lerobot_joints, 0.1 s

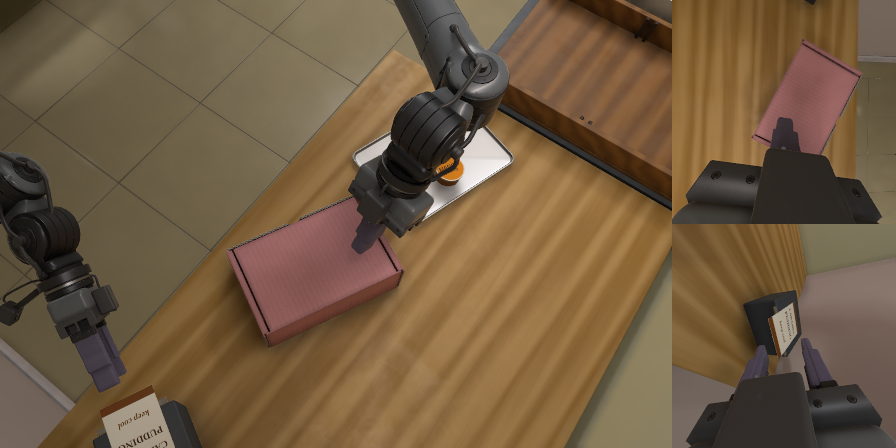R joints 6 44 -72 76 47 -14 -30, 448 -341 908, 90 -4 -43, 42 -2 91, 48. L joints 12 -1 -6 77 -67 -64 -2, 466 46 968, 11 -41 -90, -97 -25 0, 0. Torso joints 757. Base. Camera 708 -153 1721, -34 22 -91, 49 87 2
{"right_j1.pos": 6.1, "right_j2.pos": 43.9, "right_j3.pos": -71.8, "right_j4.pos": 75.8, "right_j5.pos": 46.9, "right_j6.pos": -14.3, "right_j7.pos": -30.0, "right_grip.pos": 51, "left_j1.pos": 11.9, "left_j2.pos": -0.8, "left_j3.pos": -6.4, "left_j4.pos": 77.1, "left_j5.pos": -67.0, "left_j6.pos": -64.0, "left_j7.pos": -2.0, "left_grip.pos": 0, "t1.pos": 757.0, "forward.pos": 0.0, "left.pos": 0.0, "turn_left.pos": 0.0}

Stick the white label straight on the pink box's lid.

{"right_j1.pos": 7.7, "right_j2.pos": 42.0, "right_j3.pos": -71.2, "right_j4.pos": 72.4, "right_j5.pos": 45.0, "right_j6.pos": -13.4, "right_j7.pos": -29.0, "right_grip.pos": 51, "left_j1.pos": 11.9, "left_j2.pos": -0.8, "left_j3.pos": -6.4, "left_j4.pos": 77.1, "left_j5.pos": -67.0, "left_j6.pos": -64.0, "left_j7.pos": -2.0, "left_grip.pos": 0, "t1.pos": 757.0, "forward.pos": 0.0, "left.pos": 0.2, "turn_left.pos": 0.0}
